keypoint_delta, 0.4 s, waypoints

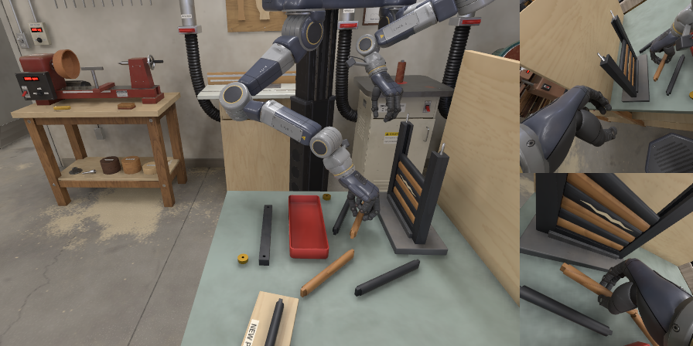R 273 527 729, -1 100 0, 88 1 -47, 12, tips 15 33 124, 24 60 125, 7 60 125, -10 42 56, -22 42 51. L 401 330 1011, 0 100 1, -49 -1 87, 33, tips 15 -23 124, 23 -71 125, 6 -70 125, -10 -41 66, -22 -39 59. Base. Camera 578, -1 47 88, 100 3 0

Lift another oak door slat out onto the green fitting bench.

R499533500510501493489500504t502520493i498491497m499491496r500500501l500500500 L500500500498500504502500496t500500500i500500500m500500500r500500499l500500500
